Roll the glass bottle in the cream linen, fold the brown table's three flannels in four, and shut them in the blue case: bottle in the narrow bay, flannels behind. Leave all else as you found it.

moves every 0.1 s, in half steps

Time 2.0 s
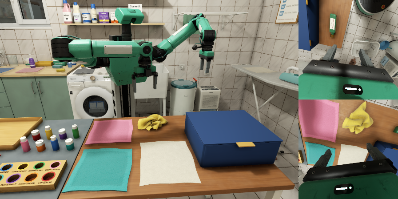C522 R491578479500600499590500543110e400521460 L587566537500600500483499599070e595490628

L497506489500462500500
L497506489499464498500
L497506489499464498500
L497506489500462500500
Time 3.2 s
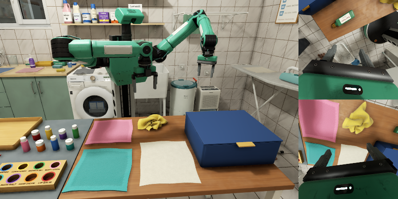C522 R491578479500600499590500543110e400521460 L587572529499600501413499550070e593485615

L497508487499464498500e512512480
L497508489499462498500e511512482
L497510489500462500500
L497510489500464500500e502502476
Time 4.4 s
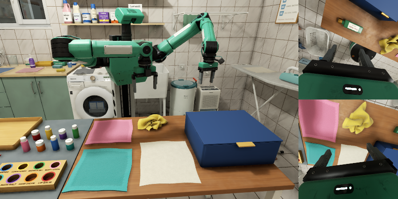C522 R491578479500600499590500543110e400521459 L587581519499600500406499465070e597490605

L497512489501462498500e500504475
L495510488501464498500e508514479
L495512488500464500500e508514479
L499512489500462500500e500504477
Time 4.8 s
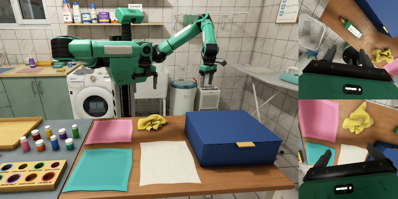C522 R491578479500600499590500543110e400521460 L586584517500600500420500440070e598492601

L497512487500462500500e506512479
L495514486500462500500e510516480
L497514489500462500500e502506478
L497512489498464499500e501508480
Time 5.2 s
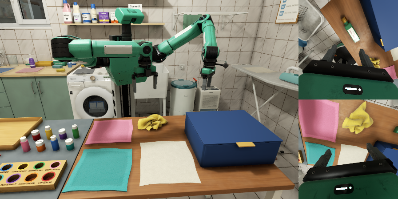C522 R491578479500600499590500543110e400521459 L586587513499600500441500419070e599493597

L497514489498464499500e509520482
L497514489500462500500e504514478
L499514489500462500500e495502472
L497514489501462498500e500508475
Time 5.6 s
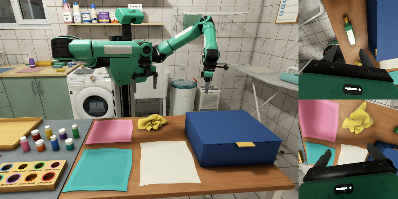C522 R491578479500600499590500543110e400521460 L586590511499600500463500407070e599495594

L495514488501462498500e508520479
L497516487500462500500e504516476
L499516487500464500500
L497516489500464500500
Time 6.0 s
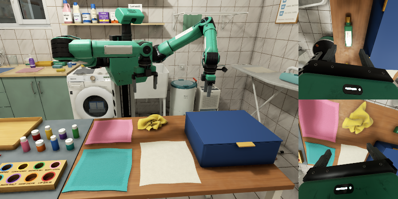C522 R491578479500600499590500543110e400521460 L586595507500600501495500400070e599497589

L495514488498464499500e505516481
L496510491498472499500e513526489
Le506516493
hold
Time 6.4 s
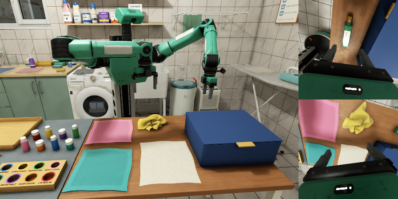C522 R491578479500600499590500543110e400521460 L586597506500600500512500401070e601500587

hold
hold
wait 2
L497496503
hold
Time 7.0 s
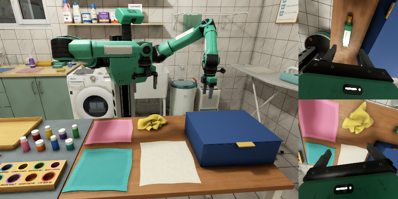C522 R491578479500600499590500543110e400521460 L586597506500600500511500401070e601500588

hold
hold
L498516501
L497536503
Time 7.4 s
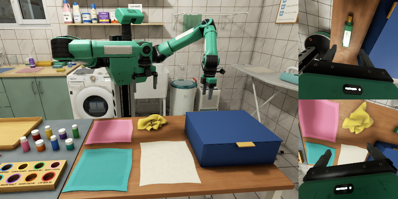C522 R491578479500600499590500543110e400521460 L585599506500600500511500401070e601500587

L497552503
L497560503
L497564505e506530469
L498566506501500498500e508534469
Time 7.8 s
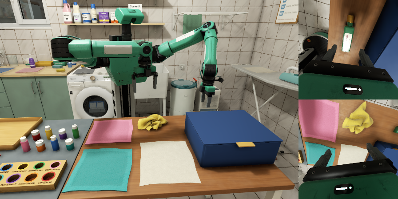C522 R491578479500600499590500543110e400521460 L585613507500600500511500401070e602505582

L498566506
L497566503
L497564503
L498564506
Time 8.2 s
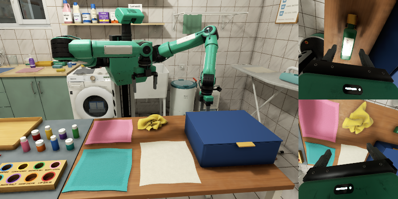C522 R491578479500600499590500543110e400521459 L585629507500600500511500401070e602512575

L498566506
L497562503
L497550503e500534475
L497532503e502528486
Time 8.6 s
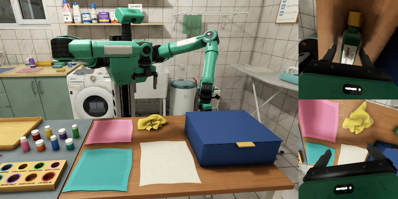C522 R491578479500600499590500543110e400521460 L585642508500600500511500401070e602519569

L499514502
hold
L498498501
hold
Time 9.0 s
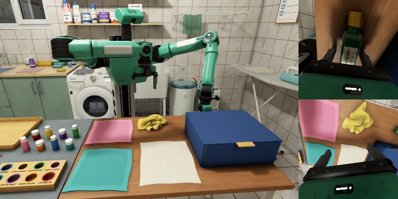C522 R491578479500600499590500543110e400521460 L585643508500600500511500401070e603520569

L498498501500500500495
hold
L498498501500500500495
hold
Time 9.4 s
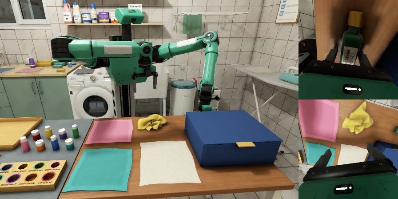C522 R491578479500600499590500543110e400521460 L585643508500600500511500401060e603520569

L498496501500500500495
hold
L499498502500500500495
hold
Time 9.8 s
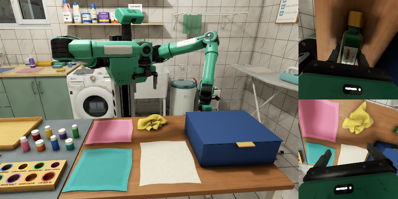C522 R491578479500600499590500543110e400521460 L585643508500600500511500401050e603520569

L498498501501500498495
hold
L498498501500500500495
hold
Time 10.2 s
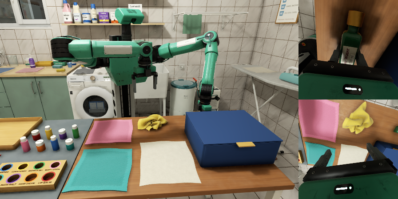C522 R491578479500600499590500543110e400521460 L585643508500600500511500401044e602520569

hold
hold
R493500494500508500460 L500484500500500500495
R488504484500518500460 L500468500
R483506479500526500460 L498450499
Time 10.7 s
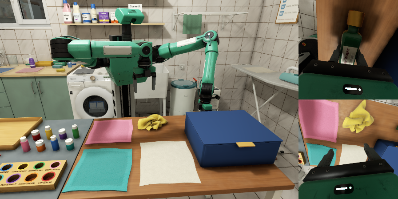C522 R490578477500600500593500537082e399521460 L586640508500600500511500401044e603518570

R480506474500532500460 L498440501
R480506474500534500472 L498438501
R481506472498534499500 L498440501
R481508472498532499500 L498440499e502480523
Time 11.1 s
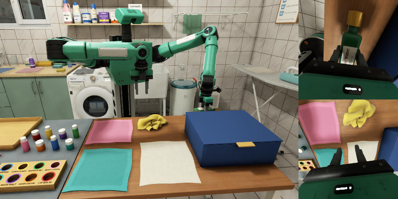C522 R486580471500600499599500512041e394522460 L585627508500600500511500401044e602511575

R481508472500532500500 L498440499
R481506472500534500500 L499440502
R481506472500534500500 L499440502500498500500
R481506472500534500500e485500502 L498440499
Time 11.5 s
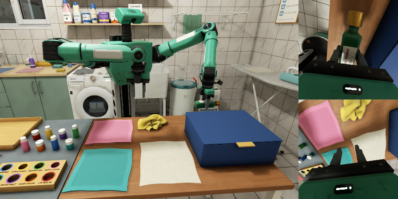C522 R482582464500600500599500486041e389523460 L586615508500600500512500401044e602506582

R480508474500532500500e487498503 L498442499
R482506474498532499500 L499442502
R481508472498534499500 L499440502
R481508472500534500500 L498440501
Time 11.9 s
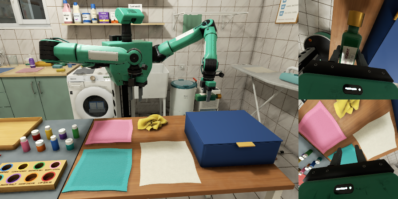C522 R478584458500600499592500461041e385523460 L586602508500600500512500401044e601501587

R481506472500532500500 L498440499e496488515
R481506472500532500500 L500442500
R481508472500534500500 L499440502
R480508474500534500500 L498440501
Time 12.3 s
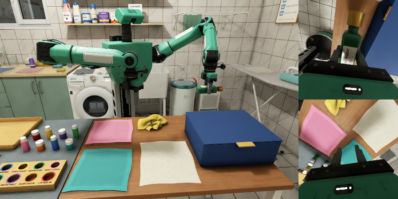C522 R474586451500600500579500439041e382525461 L586590508500600500512500401044e600497592

R481506472498532499500 L498440499
R483506473498532499500 L498440499500498500500
R483508473500534500500e496500501 L499440502
R481508472500534500500 L499440502e495490509
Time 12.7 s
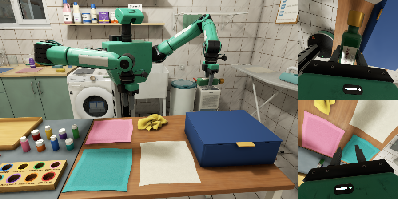C522 R470588445500600500561500421041e379525461 L586577508500600500513500401044e598493595

R482506474500532500500 L500442500
R486504482500524500500 L498456501
R489502487500516500500 L498468501
R493500494498508499500 L499482502
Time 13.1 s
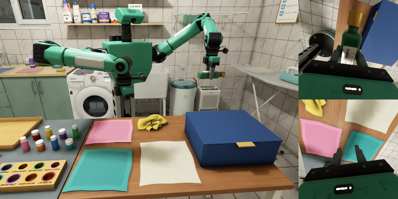C522 R468589440500600500545500410041e378526462 L586567508500600500513500401044e596490597

hold
R498498501500500500500
hold
hold
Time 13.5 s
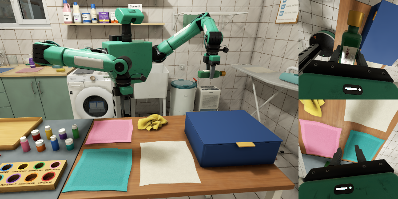C522 R467589439500600500543500410041e377526462 L586567508500600500513500401044e596490597

L499496504
L502494507500498500500
L509490513500496500500
L516486519500494500500
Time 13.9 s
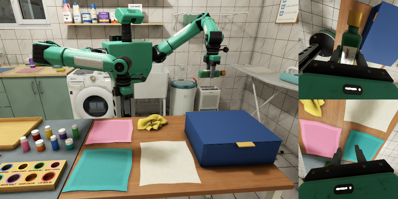C522 R467589439500600500543500410041e377526462 L587566509500600500514500401044e597490599

L520484524500492500500
L523484529500490500500
L527482536500488500500e502498532
L530480541500486500500e500496537
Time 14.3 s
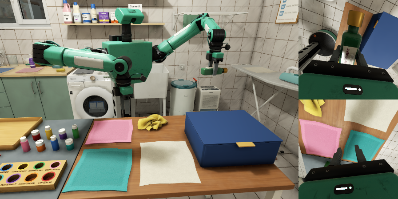C522 R467589439500600500544500410041e377526462 L593564515500600500521500402044e597490606

L531480546500486500500e500498539
L532482550501484498500e499502543
L533482554501482498500e500504546
L534482559500482500500e499506549
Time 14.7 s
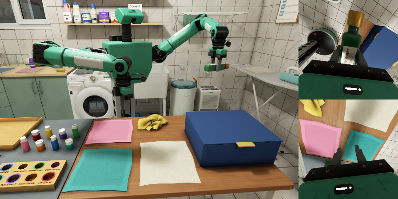C522 R467589439500600500544500410041e377526462 L600560525500600500533500406044e598491618

L533486563500482500500e499506551
L530490564500480500500e498510553
L526492565502480501500e499514551
L522498566502480499500e498518553
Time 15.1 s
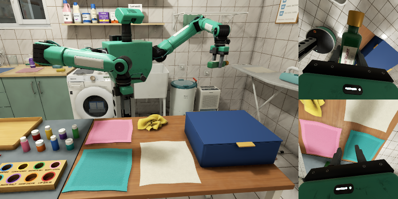C522 R467589440500600500544500410041e377526462 L607559539499600500547500412044e597494631

L518504565501480498500e498522553
L514510564500480500500e498528553
L508516562502482501500e499532551
L501522558502482501500e504542549
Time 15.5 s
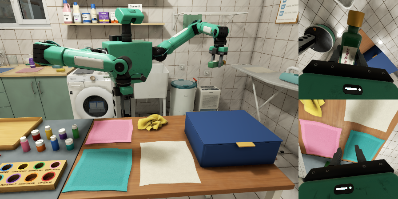C522 R467589440500600500544500410041e377526462 L611562553499600500560500420044e597501645

L492528552501484498500e508558546
L483536541501486498500e519580538
L476538527502490501500e529598524
L475530514e533608507
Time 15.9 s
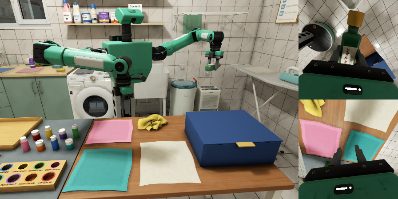C522 R467589440500600500544500410041e377526462 L609570561500600500568500426044e601519654

L474524505500498500500e533616494
L475518501e526604486
L478514498e520578480
L476512496e518560480
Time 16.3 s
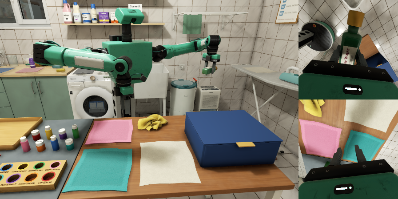C522 R467589440500600500544500410041e377526462 L604575561500600499569500427044e606539653

L474512495502502501500e514550479
L472512490500504500500
L468512487500504500500e513542475
Re504498501 L465508484500506500500e513534468
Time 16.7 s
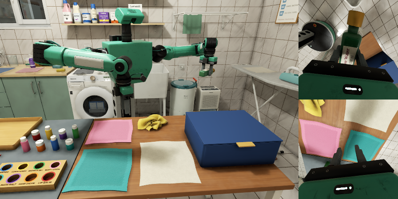C522 R467589439500600500543500410041e377526462 L599578559500600500567500426044e608547649

L463506482500506500500e516530465
L457504476500508500500e518528455
R498498501 L457502474500510500500e517520453
L459500475499510502500e515514460
